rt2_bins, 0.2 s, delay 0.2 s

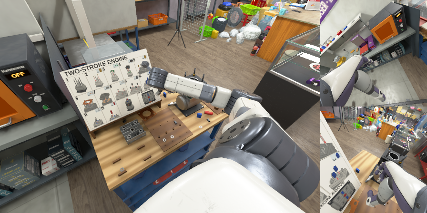R 516 -480 180, 33 -4 -94, -5 -100 2, 35, tips 15 12 111, 15 81 112, 7 43 74, -10 40 66, -21 39 59. L 394 467 515, 0 0 -100, -100 0 0, 96, tips 15 12 123, 21 -106 124, 4 -106 125, -13 -107 122, -28 -104 102. Base. Head -44 47. Camera 107 -56 688, 49 -48 -73, -70 -72 0

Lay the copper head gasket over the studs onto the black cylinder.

0 128 150 102 129 126 128 162 128 128 128 128 128 128 128 128 128 128 128 128 128 128 128 128 128 128 128 128 128 0 128 128 128 128 128 128 128 128 128 128 128 128 128 128 128 128 128 128 128 128
